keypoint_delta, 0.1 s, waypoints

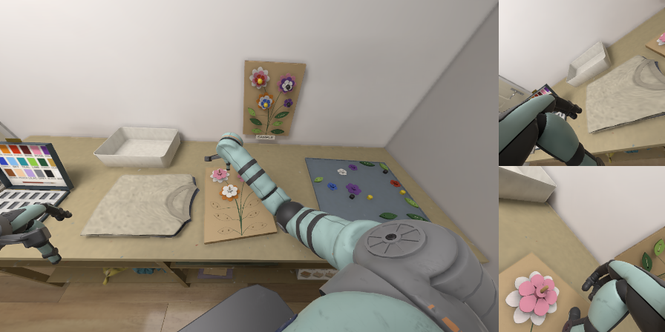R -69 512 522, -1 100 0, -8 -1 100, 17, tips 14 18 91, 14 60 91, 5 36 62. L -367 354 141, 0 100 0, 50 0 -87, 81, tips 13 10 103, 18 -89 104, 3 -90 105. Base. Head -30 40. Camera 606, 3 70 71, 100 -5 0

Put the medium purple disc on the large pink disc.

R601500493496500493507500502t500500500i500500500m500500501 L501500500499500501499499501 B500501501 E501500
